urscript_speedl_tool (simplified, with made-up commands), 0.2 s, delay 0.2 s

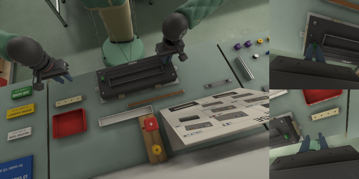R -352 513 243, 0 100 0, -98 0 -21, 30. L 109 575 358, 0 100 -1, -97 0 -24, 11. Camera 665, -8 94 34, 100 8 0

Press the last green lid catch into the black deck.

right: speedl(in_tool([0.002, -0.001, 0.001, 0.00, 0.00, 0.00]), a=5)
right: rq_move(186)
left: speedl(in_tool([-0.001, -0.006, -0.016, 0.00, 0.00, 0.00]), a=5)
left: rq_move(255)
